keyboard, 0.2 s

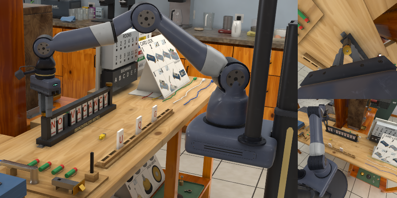R -326 473 1422, 0 100 0, -73 0 68, 25. Base. Camera 1389, 1 28 96, 100 -5 0

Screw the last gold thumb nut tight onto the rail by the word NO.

> x25
